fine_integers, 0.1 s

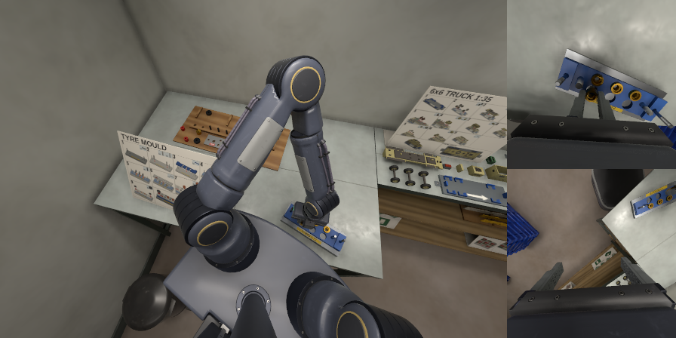R 331 -431 1157, 1 0 -100, 29 96 0, 110. L 278 -16 840, 0 0 -100, 32 -95 0, 23. Base. Head 35 61. Camera 26 35 1576, 39 27 -88, 57 -82 0
33129,-43108,115733,4665,31007,6,11000,27785,-1626,84041,30980,5130,-18,2254,0,0,0,6032,10729

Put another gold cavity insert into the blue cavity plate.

33131,-43110,115732,4664,31007,-12,11000,27846,-1599,83692,31028,5137,92,0,-4,-12,-1,6006,10711
